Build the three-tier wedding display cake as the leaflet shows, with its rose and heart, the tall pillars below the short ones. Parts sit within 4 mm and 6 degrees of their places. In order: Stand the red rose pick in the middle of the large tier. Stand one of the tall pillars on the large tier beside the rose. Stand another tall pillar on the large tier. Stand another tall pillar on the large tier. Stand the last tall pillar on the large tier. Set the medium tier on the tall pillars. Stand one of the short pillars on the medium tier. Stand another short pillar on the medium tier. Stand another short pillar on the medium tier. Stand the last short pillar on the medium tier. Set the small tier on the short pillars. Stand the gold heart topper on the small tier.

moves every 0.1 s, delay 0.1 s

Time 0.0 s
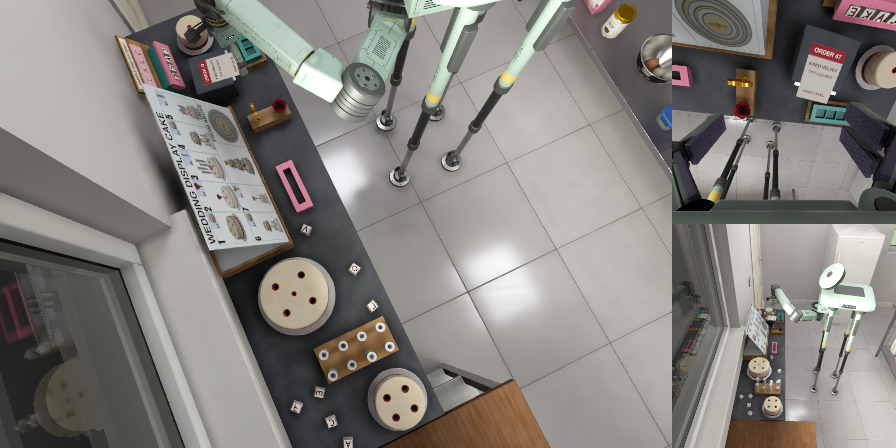C578 R431761410495600501446496584120e508725363

hold
B500501500
B499505500
B498511500
B496518500
B495523500
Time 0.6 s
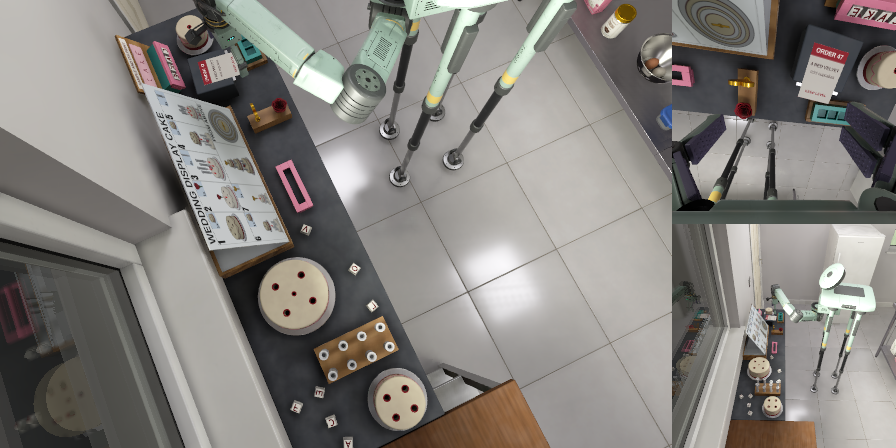C578 R432761409495600501446497584120e509725362

B495528500
B494532500
B493536500
B492539500
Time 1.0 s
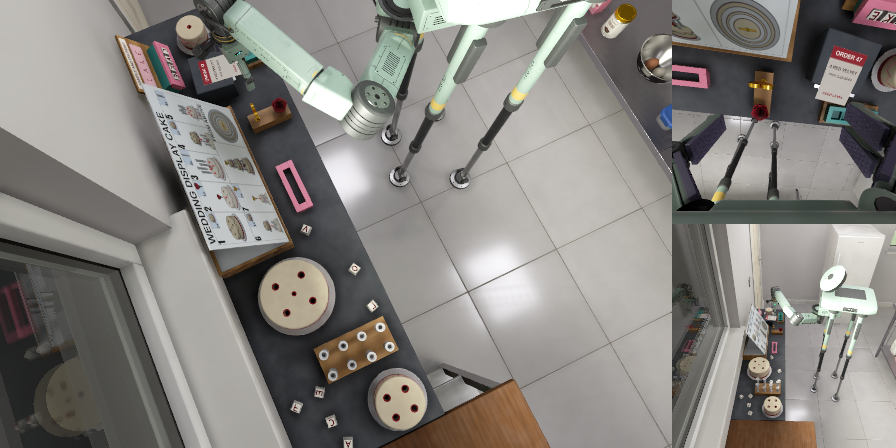C578 R437761399495600501446497584120e514725351

B492541500
B491543500
B491544500
B491544500
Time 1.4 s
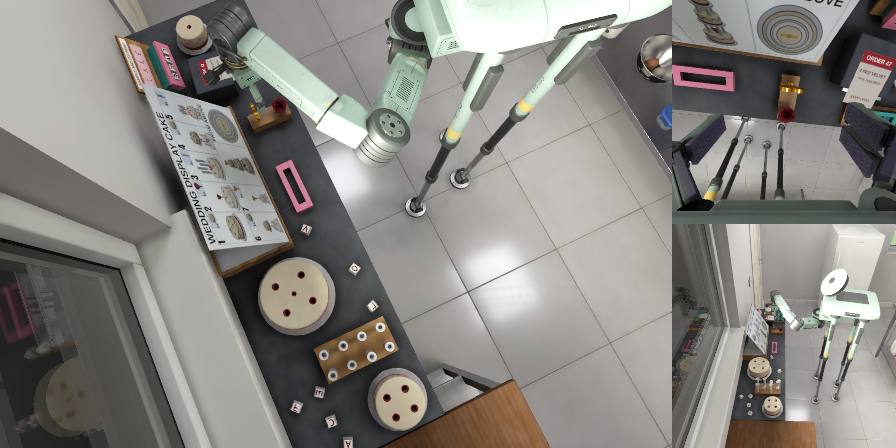C578 R444762383495600501446497584120e521725336

B492544500
B492542500
B492541500
B492538500
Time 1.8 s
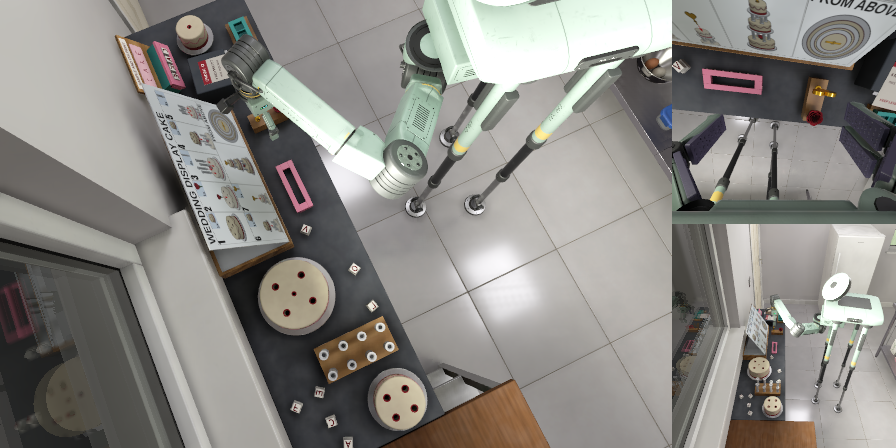C578 R452761366495600501446497584120e529725319

B493535500
B494531499
B495525500
B496520500
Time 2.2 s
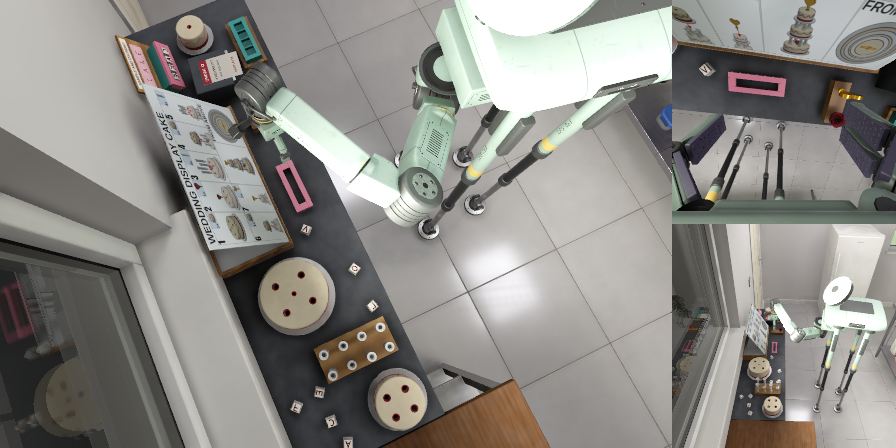C578 R459761353495600501446496584120e536725306

B497514500
B499509500
hold
hold
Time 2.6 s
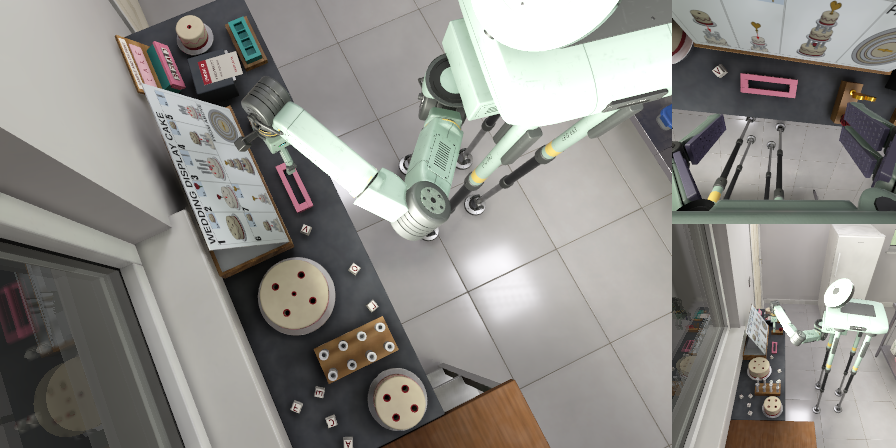C578 R462761347495600501446496584120e538725300

hold
hold
hold
R499505514498500503460
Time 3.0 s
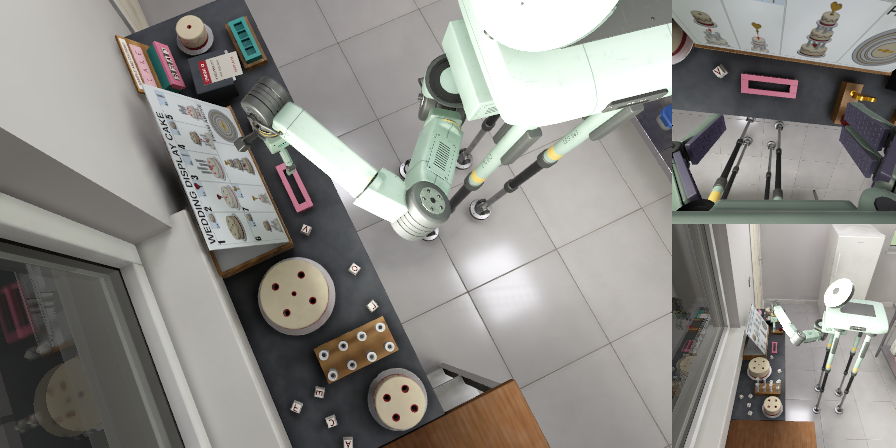C578 R462761347495600501446496584120e538725300

R499511530496501507460
R498516543493502510460e485500505
R498518547492502513460e475507506
R497519551491502515460e466512508
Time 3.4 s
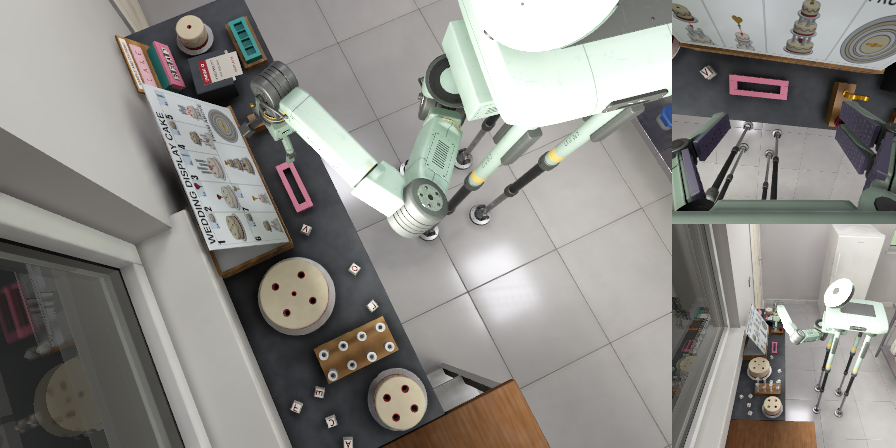C578 R461765357487599495447497585109e536723301

R497518550490502517463e464506514
R497517547490503516500e460504520
R498517547490503516500e460496527
R497519546491502516500e456497533
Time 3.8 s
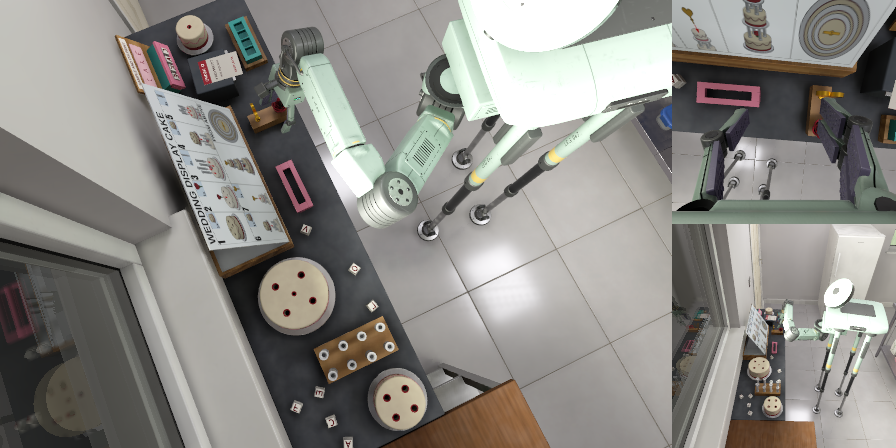C578 R460773377465592482451498587073e520726307

R498522546491502516500e453499541
R498527540492502514500e457499542
R499530531493502512500e466498540
R499524516496502507500
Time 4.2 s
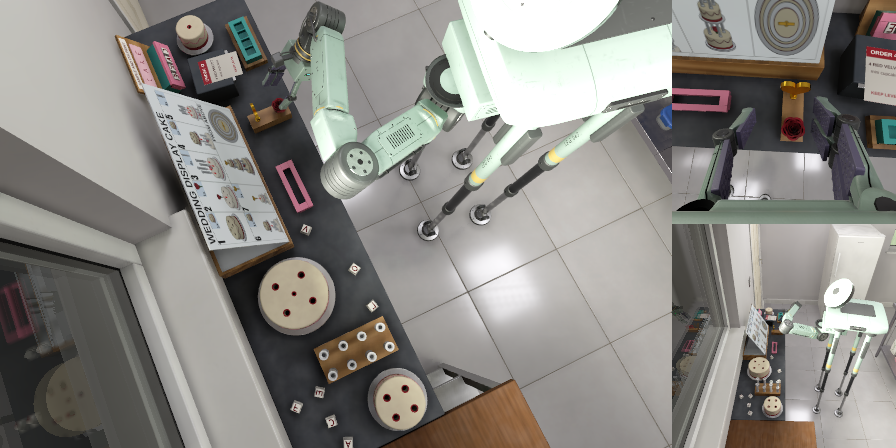C578 R459782395446579472454499589064e502725323

R500517506498501503500
R500508500
R500503500
hold
